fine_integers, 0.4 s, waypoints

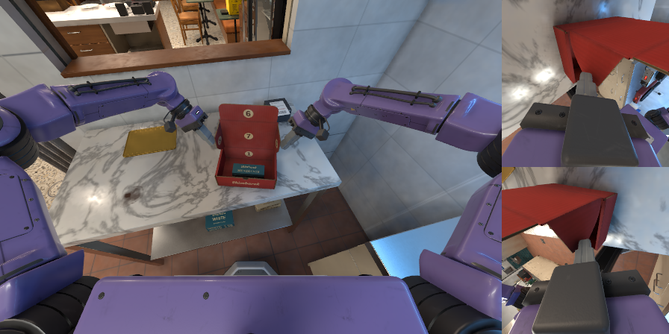R 527 -119 172, -10 56 -82, 15 -81 -57, 0. L 547 144 171, -19 -54 -82, -27 -78 57, 0. Base. Head 0 55. Camera 122 0 612, 57 0 -82, 0 -100 0
52686,-11924,17193,-25247,-2358,707,0,54688,14355,17129,25062,-4230,-1347,0,0,0,0,-5,9614

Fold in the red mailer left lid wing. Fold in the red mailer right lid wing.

53425,-14347,17213,-25223,-2358,720,0,55764,16677,17168,25025,-4234,-1364,0,2,0,-1,-9,9611
